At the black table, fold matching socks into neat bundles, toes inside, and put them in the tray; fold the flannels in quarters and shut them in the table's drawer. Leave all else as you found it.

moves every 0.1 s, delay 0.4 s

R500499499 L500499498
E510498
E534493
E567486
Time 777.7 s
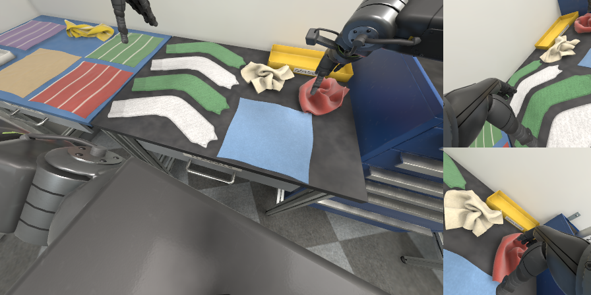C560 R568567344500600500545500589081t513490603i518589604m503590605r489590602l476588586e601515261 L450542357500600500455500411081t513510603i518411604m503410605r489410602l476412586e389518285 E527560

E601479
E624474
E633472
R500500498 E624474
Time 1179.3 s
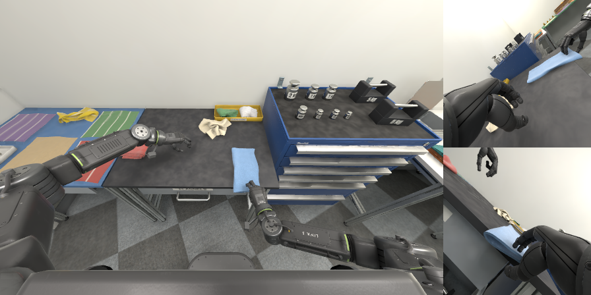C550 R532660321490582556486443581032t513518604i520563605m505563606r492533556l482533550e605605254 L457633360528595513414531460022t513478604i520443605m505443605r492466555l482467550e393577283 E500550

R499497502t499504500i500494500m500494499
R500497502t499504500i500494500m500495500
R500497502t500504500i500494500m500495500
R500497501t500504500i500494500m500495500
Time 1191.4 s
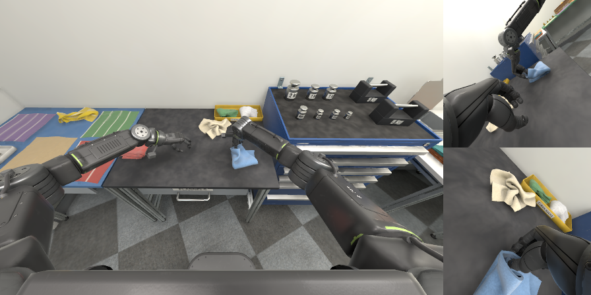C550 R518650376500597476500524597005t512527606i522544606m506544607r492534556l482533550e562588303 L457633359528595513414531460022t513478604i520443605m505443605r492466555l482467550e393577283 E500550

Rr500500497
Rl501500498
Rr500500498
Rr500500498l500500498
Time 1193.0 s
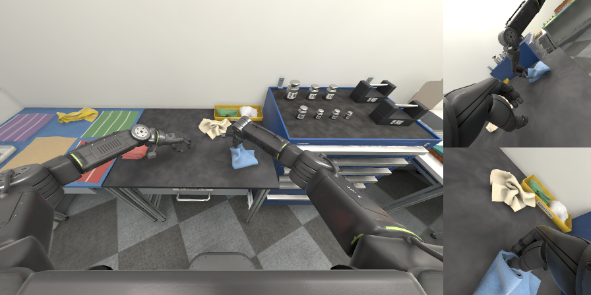C550 R519649375500597476500524597003t513528606i521544606m506544607r492534548l482534543e564588302 L457633359528595513414531460022t513478604i520443605m505443605r492466555l482467550e393577283 E500550

R519491489r500501500
R522495490501500500500r500501500
R524497491
R524499492
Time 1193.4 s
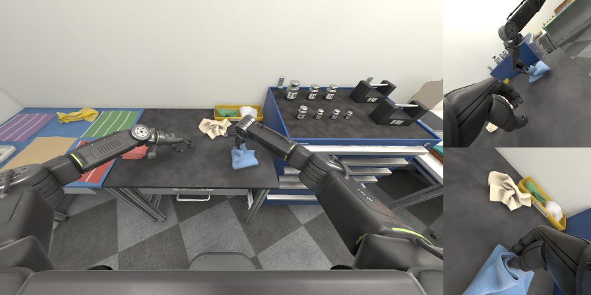C550 R522645372500598479500521598003t513528606i521544606m506544607r491535547l482535543e571588301 L457633359528595513414531460022t513478604i520443605m505443605r492466555l482467550e393577283 E500550

R518501495
R511505499499500500500
R504510503498500500500
R501515505497500500500
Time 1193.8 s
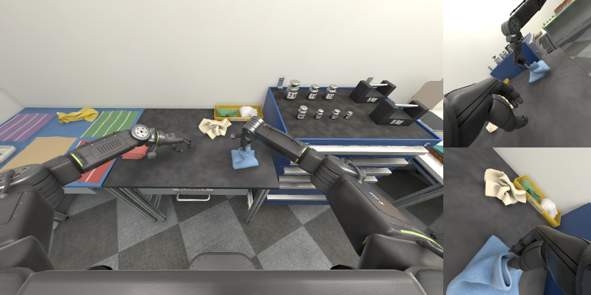C550 R529644370501598480500520598003t513528606i521544606m506544607r492536547l482535542e579589298 L457633359528595513414531460022t513478604i520443605m505443605r492466555l482467550e393577283 E500550

R499517507
R498517507498500500500
R499512505i497490496
hold
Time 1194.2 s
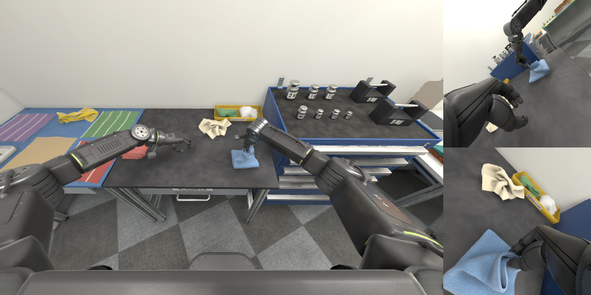C550 R532647370500597477500523597003t513528606i521544606m506544607r492536547l482535542e579589297 L457633359528595513414531460022t513478604i520443605m505443605r492466555l482467550e393577283 E500550

hold
hold
hold
R501499499t501518494i496493497m498492495l500500501
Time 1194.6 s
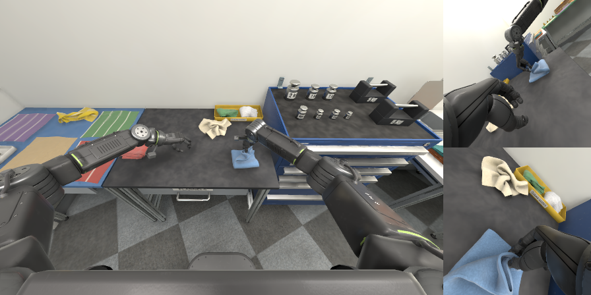C550 R532651372500597476500524597003t513528606i522544606m506544607r492536547l482535542e575590298 L457633359528595513414531460022t513478604i520443605m505443605r492466555l482467550e393577283 E500550

R502499500t501510496i498499499m499499497r500498502
R502499501t500500498i499507500m499507498r500499504l500499504
R502499501t501496499i499509500m500509499r500499505l500499504
R501498501t501496499i499508499m500508499r500499504
R501496502t501496499i498506498m500505500r500500502
R501493502t500499500i499502499m500501500r500500502l500500501
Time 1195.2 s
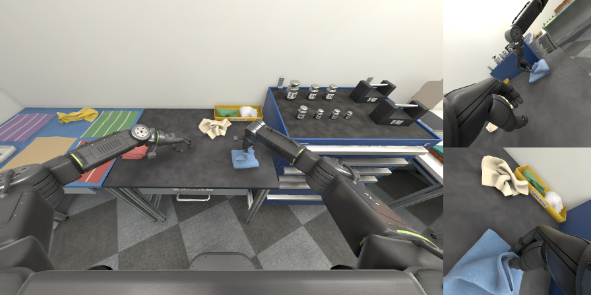C550 R532651373501597476500524597005t512529605i521547606m506547606r492535549l482534544e575590299 L457633359528595513414531460022t513478604i520443605m505443605r492466555l482467550e393577283 E500550

R501490502i500499500r500500502l500500501e500493504
R501487502t500501500i500502501r500499503l501499503
R501486502t500507499i500499500m500497499r500500501l501499502
R501484501502497501500t501511497i499497499m500495498r500500498l501500499
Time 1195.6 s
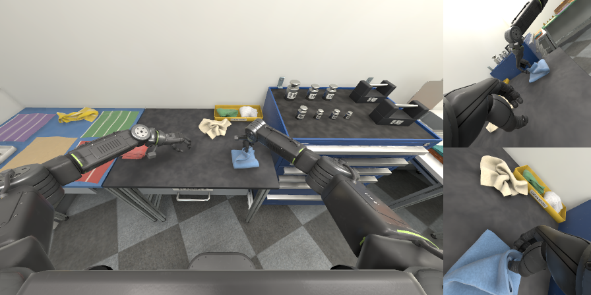C550 R532651373501597476500524597017t513525604i520554605m505554605r492534552l481534547e574589299 L457633359528595513414531460022t513478604i520443605m505443605r492466555l482467550e393577283 E500550

R501483500504494501500t501509498
R502481500506491501500t500503499i500498500m500498500
R502479499506490501500t500499500i501500500r500500498l500500498
R502477499506489501500t500498501m500501501r500500498
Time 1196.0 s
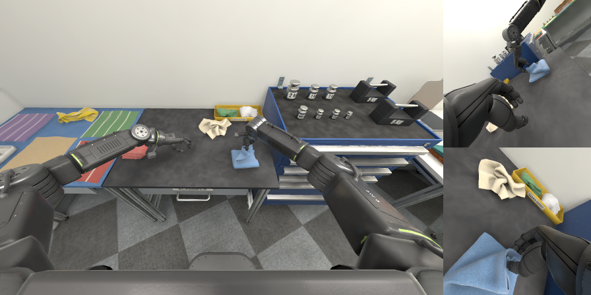C550 R532646374501597476500524597010t513530604i519554605m505551604r492534554l482533549e575587300 L457633359528595513414531460022t513478604i520443605m505443605r492466555l482467550e393577283 E500550

R502476499506490500500t500498501i500501500r500501498
R501482499504493500500t499498501r500501500
Rr500500501l500500501
Rt499494501i500501501m500503501r500500502l500500502
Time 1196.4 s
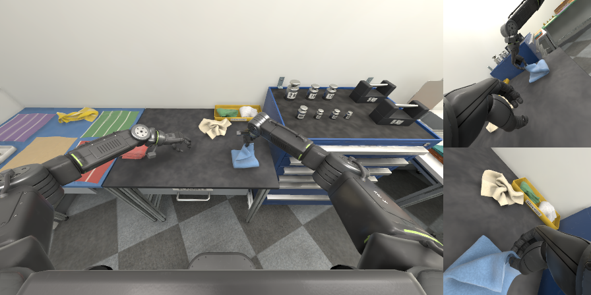C550 R532640375502598483489517598007t513532603i520552605m505550604r492534552l482533546e580586299 L457633359528595513414531460022t513478604i520443605m505443605r492466555l482467550e393577283 E500550

hold
Rm500502500r500500502
Rl500500501
Rr500500502l500500501
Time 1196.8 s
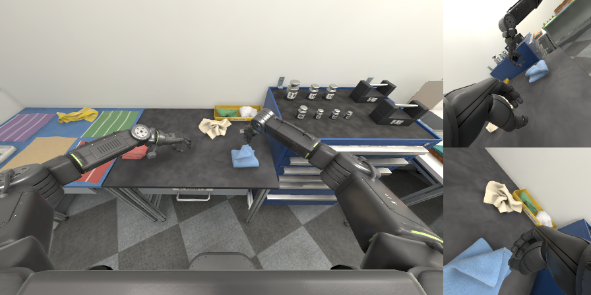C550 R533636375503599486483514598010t513529604i520553605m505551605r492534552l482533547e582585299 L457633359528595513414531460022t513478604i520443605m505443605r492466555l482467550e393577283 E500550

Rl500500501
Rl500500501
R501499498501498501500t501495500i500505500m500505500r500499501
R501499496503496502500t501490500i500509500m500510500
R502499494505493502500l501500501
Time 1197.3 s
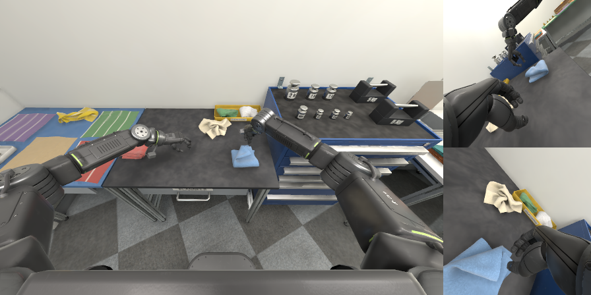C550 R533636375503599486483514598016t512525605i520554606m505553605r492534555l482533549e582584298 L457633359528595513414531460022t513478604i520443605m505443605r492466555l482467550e393577283 E500550

R503500493506491503500
R503500493507488503500
R503500492508487504500
R503501492509486505500
R503501491509486505500
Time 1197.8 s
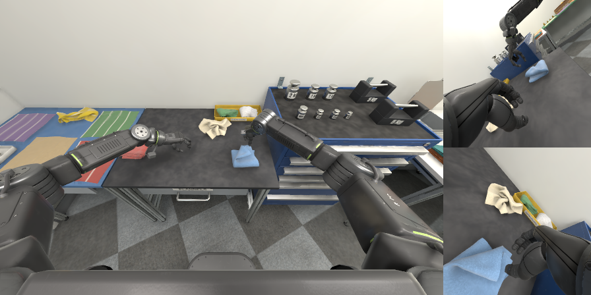C550 R533636374502600491477509597034t513516605i520562606m506563605r492533556l482533550e586585296 L457633359528595513414531460022t513478604i520443605m505443605r492466555l482467550e393577283 E500550

R503503491510485505500
R503503491510484505500
R503504491511484505500e516500487
R504505491511483506500
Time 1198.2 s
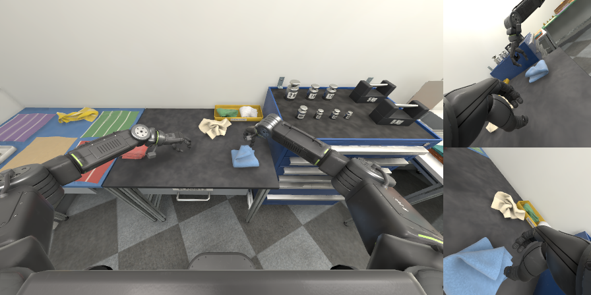C550 R534636372498600499464501593035t513515605i520563606m506563605r492533556l482533550e591587292 L457633359528595513414531460022t513478604i520443605m505443605r492466555l482467550e393577283 E500550

R503506491510483506500
R503507491510484506500
R503509491509485506500
R503513491509486506500
